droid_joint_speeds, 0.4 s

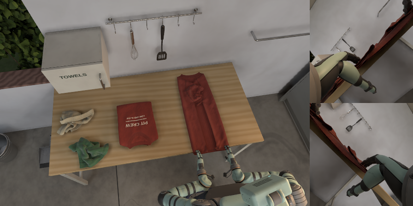R joints 26 37 -75 117 -27 -97 124, 412 -99 782, 71 0 -71, 71 0 71, 76, tips 12 -5 104, 18 84 106, 3 84 105. L joints 26 40 -74 118 -28 -96 125, 412 113 782, 71 0 -71, -71 0 -71, 76, tips 13 5 105, 18 -83 105, 4 -83 105. Torso joints 221. Base. Camera 89 479 2335, 46 -7 -89, -15 -99 0

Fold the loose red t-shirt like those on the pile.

[0.04, 0.02, 0.07, 0.07, 0.08, 0.02, -0.09, 0.08, 0.000, 0.000, 0.000, 0.000, 0.000, 0.000, 0.000, 0.000, 0.000, 0.04, 0.01, 0.07, 0.07, 0.08, 0.01, -0.09, 0.09, 0.000, 0.000, 0.000, 0.000, -0.005, 0.002, 0.000, 0.000, 0.000, 0.000, 0.000, 0.000, 0.000]
